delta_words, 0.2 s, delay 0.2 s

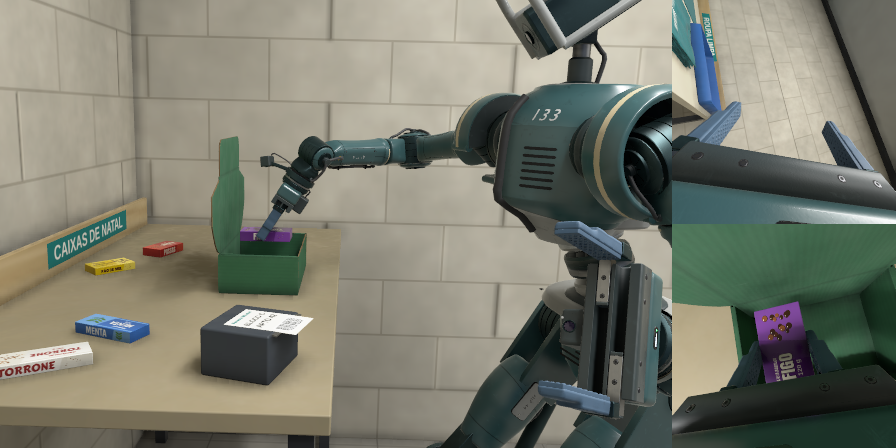R -153 265 1343, -53 85 0, 2 1 100, 57. L 177 141 441, -73 -39 -56, 17 -90 41, 110. Base. Camera 388, 0 18 98, 100 -2 0

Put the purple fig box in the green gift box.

R left 4 down 5 away 7 tipaway 0 close 3 L right 0 tipaway 0 B500500500
